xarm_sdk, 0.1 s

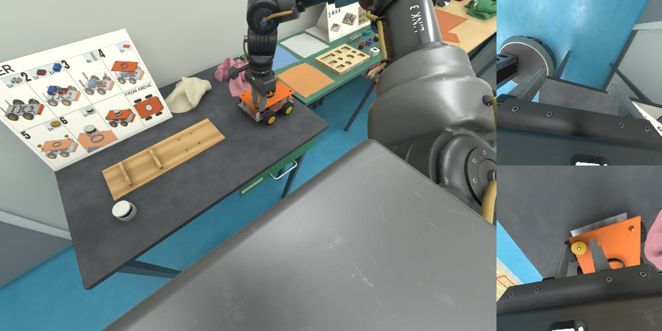R 526 -387 874, 0 0 -100, 100 -7 0, 36. L 450 400 962, 0 0 -100, 100 9 0, 110. Base. Head -36 58. Camera 106 -40 1325, 43 -31 -84, -58 -81 0
right.set_servo_cartesian([526.2, -387.2, 874.0, 179.8, 0.2, 85.7])
right.set_gripper_position(279)
left.set_servo_cartesian([450.0, 400.3, 962.0, -179.8, 0.0, 95.0])
left.set_gripper_position(850)
base.move(0.0, 0.0, 0.0)
head.move(-35.8, 57.6)

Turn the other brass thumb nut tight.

right.set_servo_cartesian([526.4, -387.3, 873.2, 180.2, -0.1, 113.7])
left.set_servo_cartesian([449.9, 400.1, 961.7, -179.8, 0.0, 95.0])
